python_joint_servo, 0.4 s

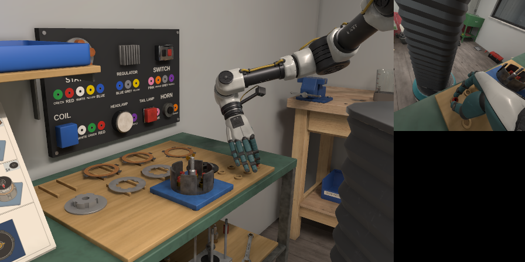R joints -13 64 88 104 -92 -82, 219 -448 39, -34 6 -94, 13 99 2, 50, tips 19 33 124, 21 57 126, 4 139 114, -16 134 108, -35 118 91. Torso joints 437. Base. Camera 505 516 405, -11 -96 -27, -99 12 1
arm.servo_j([-0.222, 1.112, 1.537, 1.809, -1.607, -1.433])
arm.gripper.move(0.050)
arm.move_thumb(0.019, 0.033, 0.124)
arm.move_index(0.021, 0.057, 0.126)
arm.move_middle(0.004, 0.139, 0.114)
arm.move_ring(-0.016, 0.134, 0.108)
arm.move_little(-0.035, 0.118, 0.091)
torso.move(0.437)
base.move(0.000, 0.000, 0.000)

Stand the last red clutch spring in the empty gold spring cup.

arm.servo_j([-0.231, 1.129, 1.547, 1.826, -1.597, -1.428])
arm.gripper.move(0.034)
arm.move_thumb(0.020, 0.041, 0.123)
arm.move_index(0.021, 0.053, 0.125)
arm.move_little(-0.034, 0.118, 0.091)
